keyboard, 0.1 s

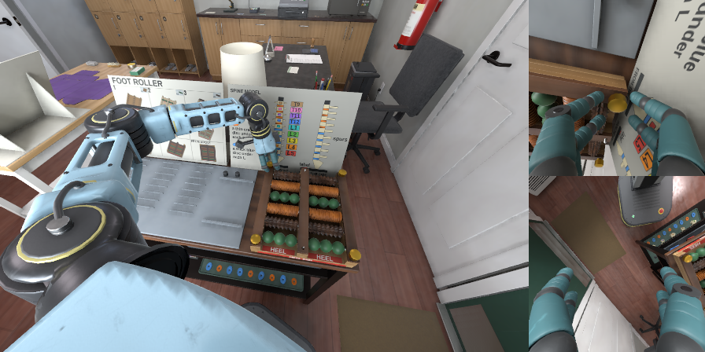R 396 284 -23, 0 100 0, -74 0 67, 112, tips 19 -66 131, 19 66 131, -19 66 131, -19 -66 131. L 26 472 475, 26 97 2, -5 -1 100, 33, tips 18 25 131, 19 -25 131, -19 -24 131, -19 25 131. Base. Head 33 49. Camera 547, 0 75 66, 100 0 0

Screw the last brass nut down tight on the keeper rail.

L> w1 q12 x1
